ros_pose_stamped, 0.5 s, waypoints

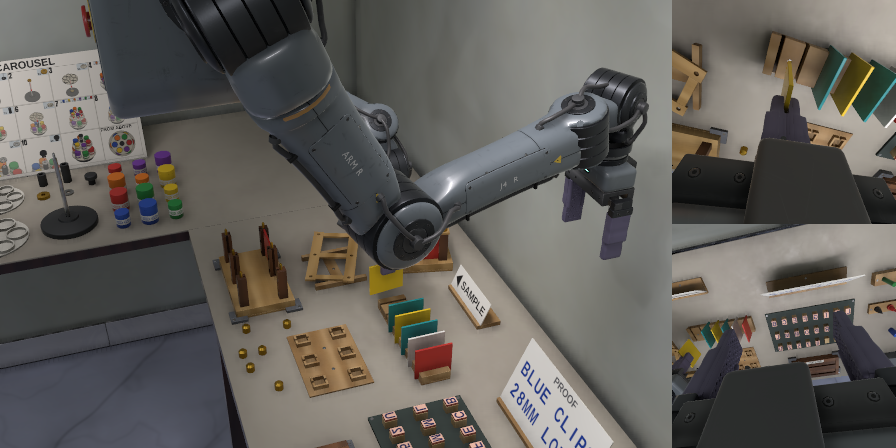R 547 -97 369, 0 0 -100, 0 -100 0, 94. L 356 246 118, 1 0 -100, 11 -99 0, 3. Base. Camera -82 -958 1035, 23 81 -54, 96 -29 -3
right_pose: {position: {x: 0.5470, y: -0.0973, z: 0.3686}, orientation: {x: -1.000, y: 0.000, z: 0.000, w: 0.000}}
right_gripper: {position: 0.0940}
left_pose: {position: {x: 0.3561, y: 0.2458, z: 0.1184}, orientation: {x: 0.998, y: 0.056, z: 0.004, w: 0.002}}
left_gripper: {position: 0.0028}
base: {forward: 0.0000, left: 0.0000, turn_left: 0.000}

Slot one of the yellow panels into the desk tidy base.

right_pose: {position: {x: 0.5463, y: -0.0971, z: 0.3682}, orientation: {x: -1.000, y: 0.000, z: 0.000, w: 0.000}}
left_pose: {position: {x: 0.2492, y: 0.3367, z: 0.1541}, orientation: {x: 0.938, y: 0.346, z: 0.003, w: 0.001}}
left_gripper: {position: 0.0000}
base: {forward: -0.0002, left: -0.0001, turn_left: 0.000}
